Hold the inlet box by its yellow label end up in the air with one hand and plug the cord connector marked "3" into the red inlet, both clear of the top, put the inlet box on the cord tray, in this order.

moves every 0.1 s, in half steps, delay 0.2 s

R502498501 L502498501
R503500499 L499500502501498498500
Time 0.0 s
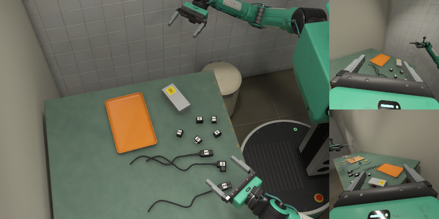C558 R513832552447507416415497553110e614884620 L541818390431507572572503569110e663851332

R501502498502498501500 L491502504502494497500
R500504496504494500500 L479508509502486492500
R498506492507492499500 L464514514505478487500
R497512489509490500500 L455518516507472483500e486428481
R494516485512486500500 L455520516505468482500e469450490
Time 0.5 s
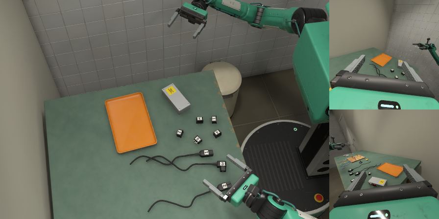C558 R513833551450509414414495550110e612883620 L536820391425510565565497576110e662843329

R494516483513486501500 L455520514505470482500e459476495
R494516483513486501500 L459518516507472483500e451506502
R495518484514484499500 L461518517507470483500e438542513
R494518483514484499500 L460520519507468483500e425564524
R494518483516484500500 L460520519508466482500
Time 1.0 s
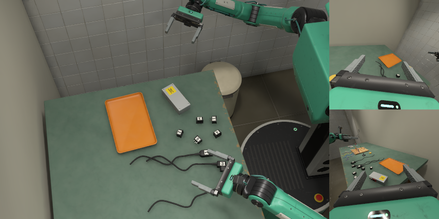C558 R511838546462520410408490537110e605880620 L524826395412520544541483589110e651840329

R495520481516482500500 L462522518508466482500
R495520481516482500500 L467522518508466482497
R493520480516482500500 L471522518508468482500
R492520482516484500500 L477522521506468481500
R492520482514484499500 L480522523506468481500
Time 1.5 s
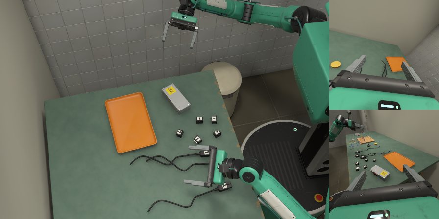C558 R508843541476533409403486520110e595875618 L514832400407533519509472595107e630856339

R493520480515482502496 L485524523508466482496
R493520480515482502500 L490524522508466482500
R493522480516484500500 L496526523506468481497
R493522480516484500500 L501524526506468481500
R491520479516484500496 L508526527506468481496e438498546
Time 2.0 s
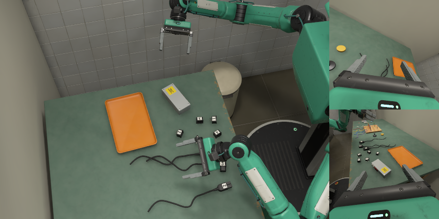C558 R505849536491546412401485503106e586871613 L510839406413548494475466591100e610863352

R489522478516482500500 L514526528508468482500e446480532
R489522478516482500497 L521526528508468482495e450462520
R489522478516484500500 L531526531507468479500e452456517
R489522478516484500495 L539526533507468479494e455460519
R489524478516484500500 L551528535508468482500e459462520
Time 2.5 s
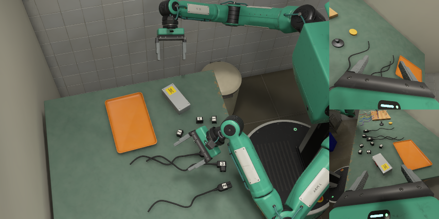C558 R502856530505558419402487485099e576867606 L513847414428564474444468576091e596857360

R490526476515484502496 L561528539508468482493e461446513
R490526476513484501500 L566526537508470482500e464406498
R493524480513484501497 L570524535508472482493e470372488
R495526481516484500500 L575528535508470482500e469372501
R496530479516484500500 L580530538509468480494e469396519
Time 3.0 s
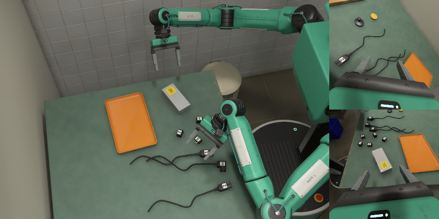C558 R499863524517568429406490468087e568864598 L529855424448576461421474555071e586837361

R498534478516484500500 L578532537510468478500e472422526
R502536480515484502497e479484477 L573534534510468478496e474450529
R505538482515484502500e482476488 L564542529510468478500e479472525
R508536486513484501500e483472490 L555548521509468480500e485478519
R509536489512486500500e486484488 L542556507509468480500e492482510
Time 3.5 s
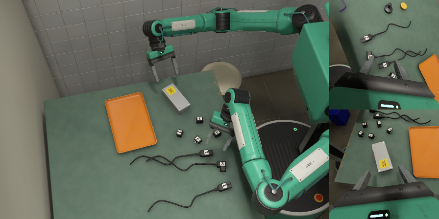C558 R498873519527578443412496453084e562859592 L547864433475586455405487528061e579818367

R509528491509490500500 L529556498508472482500e499480502
R508520493507492499500 L517546494508478486500e502488501
R506510497504496500500e494498490 L510530494505486491500e504494497
R504502497502498501500e498494492 L505514496503492495500e501498498
L504504497
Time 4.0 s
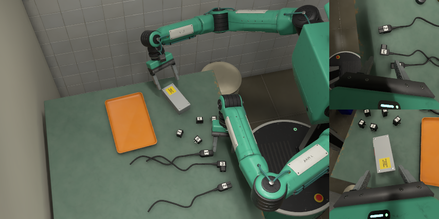C558 R500880517532582452416500445084e560858590 L554877433498590457400500504061e579814368

hold
hold
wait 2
R503496499
R505496498 L504496500
hold
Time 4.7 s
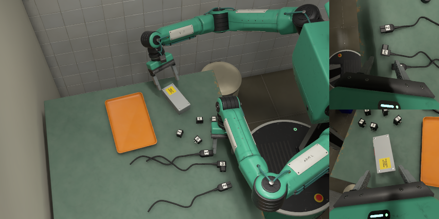C558 R500880517532582452417500445084e560858590 L554878433499591458400500504061e579814368

hold
hold
R504506493502500501496 L498510495500500500495e501488498
R507516483502500501491 L496522486500500500490e502480501
R512530475 L496536479e505496496
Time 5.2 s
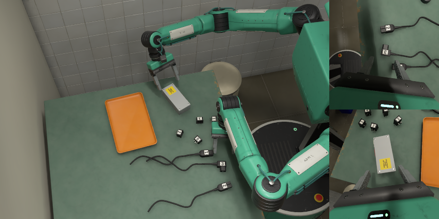C558 R500880516532582452417500445082e560858590 L554878432499591458400500504056e579812368

R514538471 L497542477
R513534477 L499536481
R511520485 L501524487501500503500
R508510493500502500500 L502514492
R505506496500502500497 L502506497500500500497
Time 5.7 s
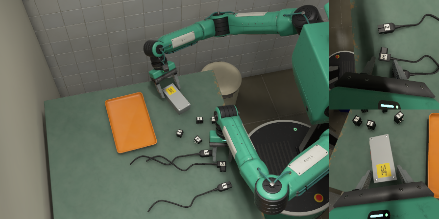C558 R503888510532582453417500445075e561863588 L553887428499591458400500504051e581814365

R503502499 L503502499500500500497
hold
hold
R503498499500500500460 L502498501500500500460
R503498499500500500460 L502498501500500500460
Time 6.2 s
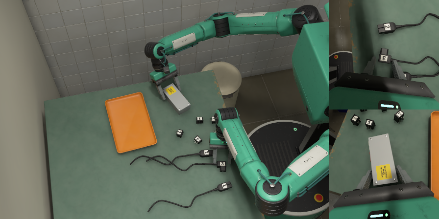C558 R503890510531582452416500445072e561863588 L553889427498591458400500504048e581815365

R503498499500500500490 L503498499500500500490
R503498499500500500490 L501498498500500500490
R503498499500500500490 L501498498500500500490
L502498501
hold
hold
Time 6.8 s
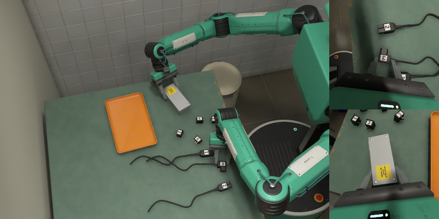C558 R503890510531582452416500445060e561864588 L553888427498591458400500504036e581815365

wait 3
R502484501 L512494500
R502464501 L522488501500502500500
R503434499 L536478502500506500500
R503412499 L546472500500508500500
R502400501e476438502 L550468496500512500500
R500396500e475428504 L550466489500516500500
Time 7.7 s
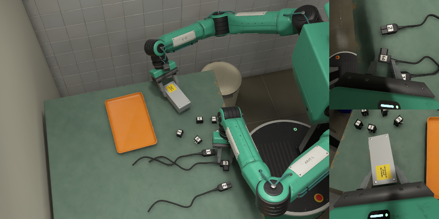C558 R503878510531582452416500445060e559859588 L559885427497591458400500507036e583813363

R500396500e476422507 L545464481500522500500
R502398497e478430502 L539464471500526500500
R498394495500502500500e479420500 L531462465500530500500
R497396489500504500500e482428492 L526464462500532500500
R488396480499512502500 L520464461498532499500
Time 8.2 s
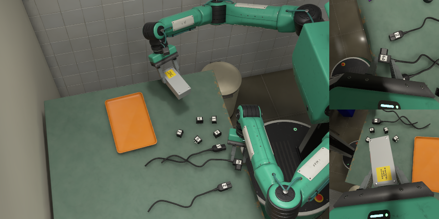C558 R503853509531582452416500445060e554839590 L569877423489591460403499526036e591807354

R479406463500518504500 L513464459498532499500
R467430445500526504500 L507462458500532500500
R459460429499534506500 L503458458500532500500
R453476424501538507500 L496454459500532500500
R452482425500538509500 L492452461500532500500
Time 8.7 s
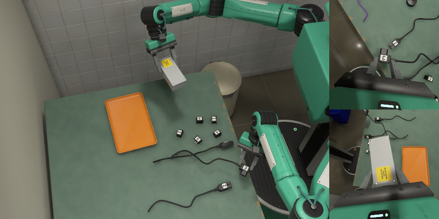C558 R497831500521583448408498460060e548826582 L573867412477591464415500553036e609803341

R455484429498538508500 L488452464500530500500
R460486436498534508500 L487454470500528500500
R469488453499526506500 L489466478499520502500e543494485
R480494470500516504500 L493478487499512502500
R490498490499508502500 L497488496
